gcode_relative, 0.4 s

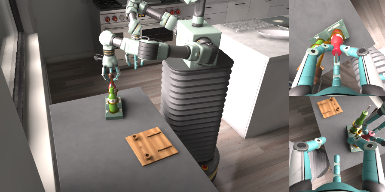R 406 42 230, 13 73 -67, 80 -48 -37, 64, tips 0 -41 146, 35 20 147, -34 20 146. L 557 85 178, 0 2 -100, -6 -100 -2, 20, tips 0 18 145, 16 -9 146, -16 -10 146. Base. Camera 623 1353 880, -17 -82 -55, -98 20 0

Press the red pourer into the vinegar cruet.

T1 G91 G1 X0.0 Y0.0 Z0.0 A0.0 B0.0 C0.0 S64.7
T2 G91 G1 X0.0 Y-0.2 Z6.1 A0.0 B0.0 C0.0 S30.8
T2 M100 (thumb) 0.0 12.6 2.6
T2 M100 (index) 11.8 -7.7 3.7
T2 M100 (middle) -12.0 -7.7 3.5
